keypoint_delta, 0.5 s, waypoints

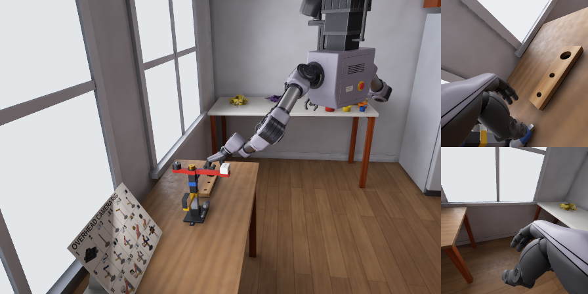R 606 598 2102, -34 88 -33, -69 0 72, 48, tips 15 16 124, 23 78 126, 5 79 125, -11 40 66, -27 38 59. L -67 749 1447, -15 97 -21, 91 5 -42, 49, tips 15 -15 124, 23 -79 126, 5 -79 125, -11 -40 66, -27 -37 60. Base. Camera 897, -2 38 92, 100 5 0

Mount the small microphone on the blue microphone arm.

R500500500503500496497500502t500500500i501500500r500500499l500500500 L492561455539500519519507484t500501500i500500500m500500500r500500499l500500500 B500500500
